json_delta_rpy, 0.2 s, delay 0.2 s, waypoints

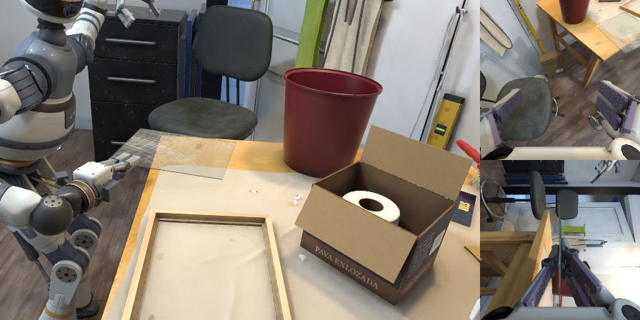R 313 -319 46, 39 92 0, 0 -1 100, 2. L 260 257 270, 62 -28 -73, -54 -83 -14, 120. Camera 484 -1118 465, 8 89 -44, 99 -5 9

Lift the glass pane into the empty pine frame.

{"right": {"position": {"x": 4.5, "y": -40.4, "z": 4.9}, "rotation": {"roll": -0.2, "pitch": 0.3, "yaw": -16.5}, "grip": 0.00}}
